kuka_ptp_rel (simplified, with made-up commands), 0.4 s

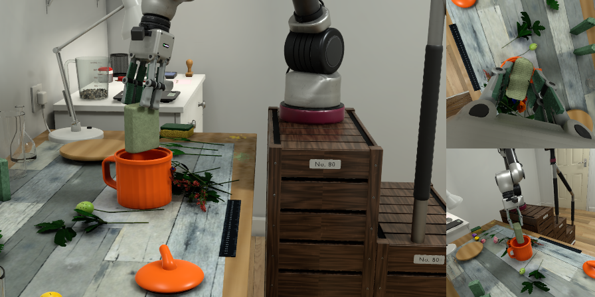R joints -53 21 109 4 32 -7, 657 343 983, 16 27 -95, 84 -54 -1, 40. Camera 396 1659 1220, 6 -97 -25, -100 -7 0

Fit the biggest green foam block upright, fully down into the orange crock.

PTP_REL {A1 0.05, A2 4.59, A3 2.32, A4 0.96, A5 -6.89, A6 -1.12}
GRIP(38.6)
